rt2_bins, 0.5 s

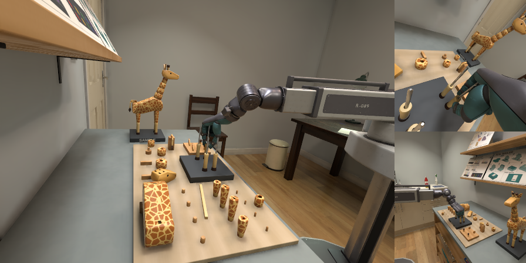R 716 27 97, 8 5 -100, 77 -64 3, 0, tips 15 33 122, 16 64 122, 7 33 78, -8 29 70, -18 30 62. Camera 732 745 354, 4 -96 -28, -99 -7 10

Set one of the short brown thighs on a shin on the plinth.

0 128 128 128 128 128 128 233 128 125 128 128 129 128 128 129 133 127 129 133 128 129 133
